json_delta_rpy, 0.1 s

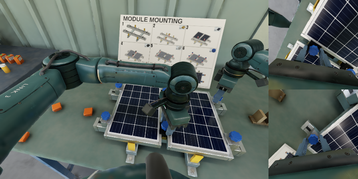R 531 -290 124, -1 -1 -100, -85 53 0, 41. L 357 -65 123, 0 0 -100, 94 33 0, 41. Base. Head 8 43. Camera 111 12 510, 72 11 -68, 15 -99 0

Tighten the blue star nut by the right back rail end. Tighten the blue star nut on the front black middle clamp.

{"right": {"rotation": {"roll": 0.2, "pitch": 0.1, "yaw": 12.5}}, "left": {"rotation": {"roll": -0.1, "pitch": 0.0, "yaw": 12.5}}}
